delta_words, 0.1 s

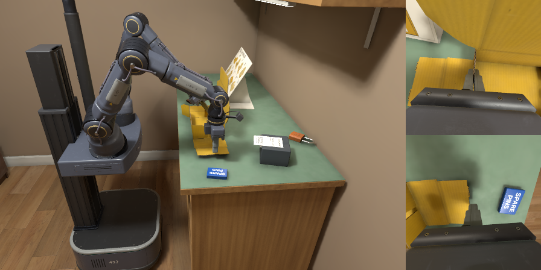R 58 576 893, 0 100 0, 11 0 -99, 0. L 37 580 1279, 57 82 7, 12 0 -99, 2. Base. Camera 626, 1 50 87, 100 -2 0

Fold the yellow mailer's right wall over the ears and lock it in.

R right 1 down 28 near 6 tipaway 0 open 1 L right 1 down 3 near 1 tipleft 1 close 2 B500500500
